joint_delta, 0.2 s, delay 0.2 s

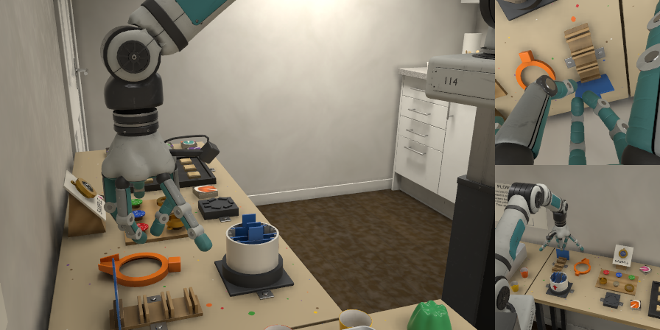R joints 12 61 66 0 53 -15, 720 -136 135, -1 0 -100, 100 5 -1, 13, tips 0 -14 147, 111 -36 131, 9 12 146, -8 11 146, -111 -36 130. Torso joints 847. Base. Camera 919 472 437, -50 -81 -31, -85 53 -1

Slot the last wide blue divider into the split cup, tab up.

R487630285501581675501t500500500i502499498m500500500r500500500l499500499 B500500500
